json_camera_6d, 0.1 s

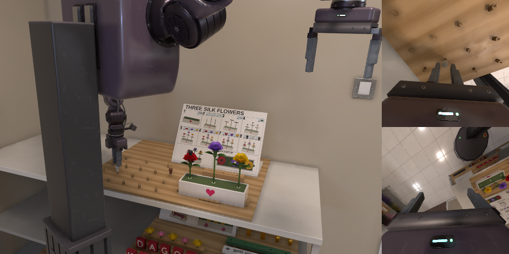R 310 -122 654, -3 96 29, -70 -23 68, 110. L -323 155 1355, -3 96 29, 64 24 -73, 25. Base. Camera 622, 3 -96 -29
{"right": {"position": [0.310, -0.122, 0.654], "rotation": [-0.713, 0.182, -0.677, -0.700, -0.228, 0.677], "gripper": 0.110}, "left": {"position": [-0.323, 0.155, 1.355], "rotation": [0.770, -0.159, 0.618, 0.637, 0.242, -0.732], "gripper": 0.025}, "base": [0.000, 0.000, 0.000]}

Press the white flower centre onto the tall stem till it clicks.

{"right": {"position": [0.310, -0.122, 0.654], "rotation": [-0.713, 0.182, -0.677, -0.700, -0.228, 0.677], "gripper": 0.110}, "left": {"position": [-0.324, 0.166, 1.359], "rotation": [0.770, -0.161, 0.617, 0.637, 0.245, -0.731], "gripper": 0.024}, "base": [0.000, 0.000, 0.000]}
